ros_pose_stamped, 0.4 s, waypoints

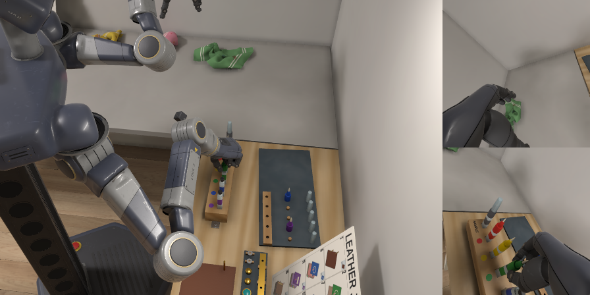R 437 -163 115, 0 0 -100, 99 16 0, 5, tips 15 34 124, 15 62 125, 7 45 63, -10 42 57, -22 42 51. L 477 263 381, 0 0 -100, -100 0 0, 96, tips 15 12 123, 21 -106 124, 4 -106 125, -13 -107 122, -28 -104 102. Base. Camera 97 -908 1041, 28 63 -72, 91 -40 0
right_pose: {position: {x: 0.4370, y: -0.1633, z: 0.1154}, orientation: {x: -0.649, y: -0.761, z: -0.002, w: 0.001}}
right_gripper: {position: 0.0046}
right_thumb: {thumb_x: 0.0151, thumb_y: 0.0336, thumb_z: 0.1245}
right_index: {index_x: 0.0154, index_y: 0.0618, index_z: 0.1252}
right_middle: {middle_x: 0.0069, middle_y: 0.0448, middle_z: 0.0634}
right_ring: {ring_x: -0.0096, ring_y: 0.0422, ring_z: 0.0565}
right_little: {little_x: -0.0222, little_y: 0.0417, little_z: 0.0512}
left_pose: {position: {x: 0.4775, y: 0.2625, z: 0.3814}, orientation: {x: -0.707, y: 0.707, z: 0.000, w: 0.000}}
left_gripper: {position: 0.0960}
left_thumb: {thumb_x: 0.0151, thumb_y: 0.0120, thumb_z: 0.1231}
left_index: {index_x: 0.0211, index_y: -0.1057, index_z: 0.1242}
left_middle: {middle_x: 0.0040, middle_y: -0.1062, middle_z: 0.1253}
left_ring: {ring_x: -0.0125, ring_y: -0.1069, ring_z: 0.1215}
left_little: {little_x: -0.0281, little_y: -0.1044, little_z: 0.1022}
base: {forward: 0.0000, left: 0.0000, turn_left: 0.000}

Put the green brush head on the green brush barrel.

right_pose: {position: {x: 0.4369, y: -0.1635, z: 0.1139}, orientation: {x: -0.650, y: -0.760, z: -0.001, w: 0.002}}
right_gripper: {position: 0.0064}
right_thumb: {thumb_x: 0.0033, thumb_y: 0.0336, thumb_z: 0.1244}
right_index: {index_x: 0.0274, index_y: 0.0619, index_z: 0.1251}
right_middle: {middle_x: 0.0069, middle_y: 0.0448, middle_z: 0.0665}
right_ring: {ring_x: -0.0096, ring_y: 0.0413, ring_z: 0.0595}
right_little: {little_x: -0.0217, little_y: 0.0406, little_z: 0.0535}
left_pose: {position: {x: 0.4776, y: 0.2626, z: 0.3814}, orientation: {x: -0.707, y: 0.707, z: 0.001, w: 0.000}}
base: {forward: 0.0001, left: 0.0000, turn_left: 0.000}
